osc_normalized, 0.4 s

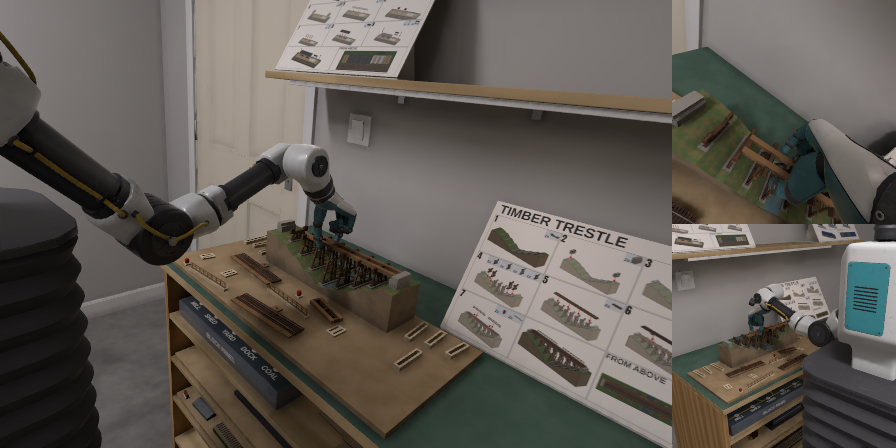R 640 -182 121, 0 4 -100, 100 -8 0, 24, tips 15 19 124, 15 74 125, 7 43 72, -10 40 63, -21 40 57. Base. Camera -37 -742 462, 74 59 -32, 65 -76 9

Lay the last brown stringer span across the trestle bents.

[-0.001, 0.004, 0.051, 0.000, 0.000, 0.000, 0.49, 0.000, 0.000, 0.000, 0.000, 0.000, 0.000, 0.000, 0.000, 0.000, 0.000, 0.000, 0.010, -0.004, -0.001, 0.014, 0.000, 0.000, 0.000]
